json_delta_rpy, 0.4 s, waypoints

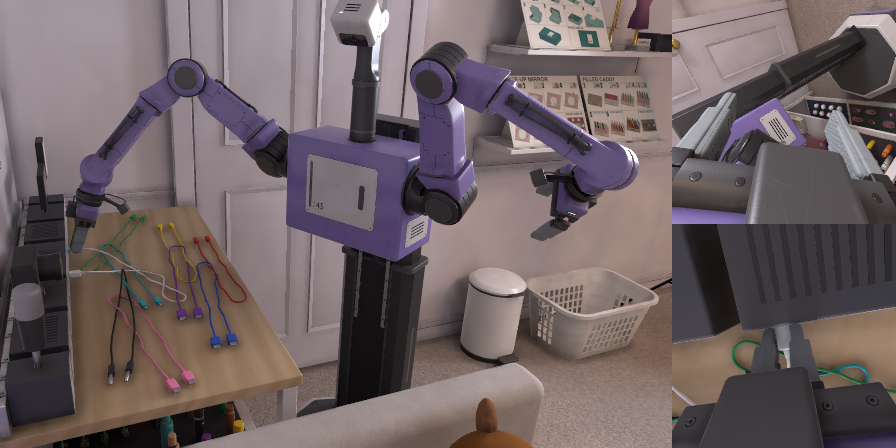R 440 -612 49, 28 -16 -95, -49 -87 0, 16. L 32 439 304, -47 -57 -67, 69 24 -68, 94. Base. Camera 1176 723 675, -77 -53 -36, -59 81 5

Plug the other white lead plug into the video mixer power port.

{"right": {"position": {"x": 12.5, "y": -7.7, "z": -3.1}, "rotation": {"roll": -0.3, "pitch": -0.5, "yaw": -0.1}, "grip": 0.00}, "left": {"position": {"x": 1.8, "y": -1.2, "z": 0.6}, "rotation": {"roll": 0.1, "pitch": 0.1, "yaw": 0.0}}, "base": {"forward": 0.2, "left": 0.0, "turn_left": 0.0}}
